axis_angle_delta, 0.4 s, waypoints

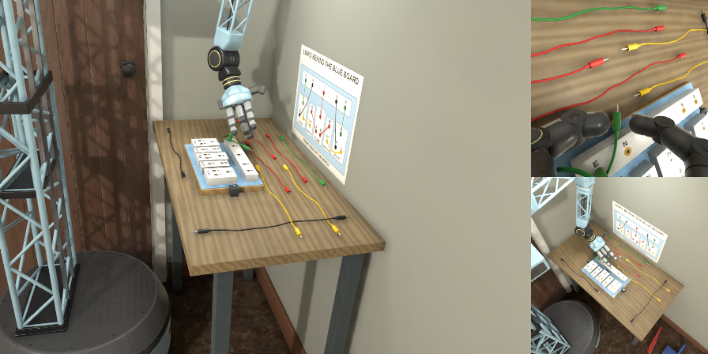R 576 8 71, 26 -54 -80, -32 -83 45, 21, tips 0 -23 157, 30 124 157, 0 21 160, -30 125 156. Camera 265 -1342 616, 24 86 -44, 97 -23 8

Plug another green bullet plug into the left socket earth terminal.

position: -0.2 -0.1 -0.3; rotation: 0.87 0.15 -0.46 0.4; gripper: 2.1; thumb: 0.0 0.0 0.0; index: 0.0 0.0 0.1; middle: 0.0 0.0 0.0; ring: 0.0 0.0 -0.1
